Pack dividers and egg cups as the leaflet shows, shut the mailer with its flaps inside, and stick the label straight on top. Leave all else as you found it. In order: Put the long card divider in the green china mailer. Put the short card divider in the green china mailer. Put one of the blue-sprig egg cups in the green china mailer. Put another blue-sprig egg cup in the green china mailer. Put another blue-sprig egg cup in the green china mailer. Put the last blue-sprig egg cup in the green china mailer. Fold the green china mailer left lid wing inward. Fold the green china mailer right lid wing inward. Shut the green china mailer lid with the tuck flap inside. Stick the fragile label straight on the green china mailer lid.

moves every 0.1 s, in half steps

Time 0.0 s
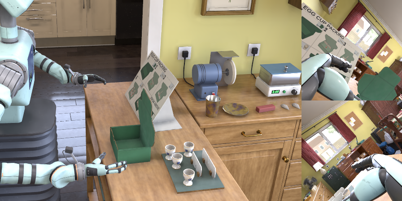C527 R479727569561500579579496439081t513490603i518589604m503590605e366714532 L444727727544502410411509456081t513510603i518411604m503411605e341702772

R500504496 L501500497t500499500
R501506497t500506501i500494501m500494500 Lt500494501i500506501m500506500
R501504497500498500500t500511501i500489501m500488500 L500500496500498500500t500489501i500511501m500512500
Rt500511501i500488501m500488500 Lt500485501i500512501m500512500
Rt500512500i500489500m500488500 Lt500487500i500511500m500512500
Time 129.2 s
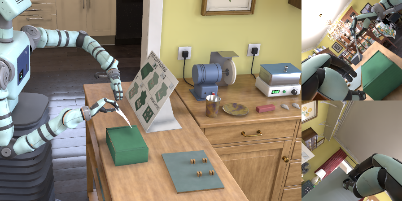C527 R476724656587542525540409513000t513538602i518544605m504545605e367759624 L474736707519587454466550580030t512482605i518439605m503440606e420697802

R547544494 L522502437501488502500
R537536497 L516500443500490500500e522484469
R522522499 L517500433500486500500e506570469
Rt504526484m501485490 L526500423502480499500
L529498417501476497500
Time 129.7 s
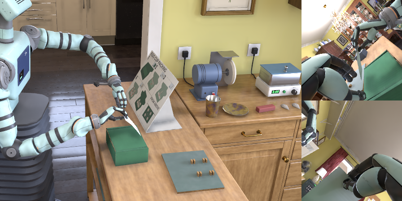C527 R484732656587542525540409513000t513538602i518544605m504545605e371758622 L479737688523587457456549575030t513482605i518439605m503440606e427701787

L526500416500474496500
L518500446
R502502499 L508500482499492498500
hold
hold
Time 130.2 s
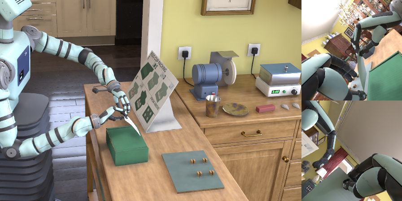C527 R484732656587542525540409513000t513538603i518544605m503544604e371758622 L482736677530586460448550569030t513482605i518439605m503440606e427712776

hold
hold
R504502495 L504502495
R507502496 L507502496
hold
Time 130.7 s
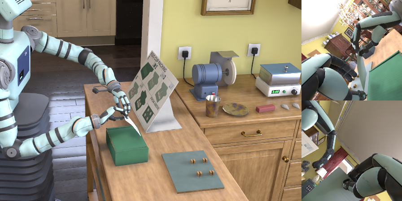C527 R484732656587542525540409513000t513538603i518544605m503544604e372758622 L482736677530586460448550569030t513482605i518439605m503440606e428713775

hold
hold
R502514499500496500500 L503502498
R504526502500494500500 L506504494
R505530502 L521512477
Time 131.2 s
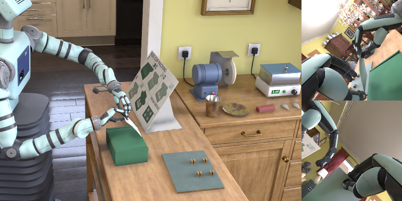C527 R485735656586542527540409514000t513538603i518544605m503544604e372757619 L483737677530586460448550569030t513482605i518439605m503440606e428713775

R502526499501498502500 L537520460
R495528496 L544522452
R487528494500498500500i498473482 L546522451502500499500
R481530490 L546524451
R476534490 L546526451
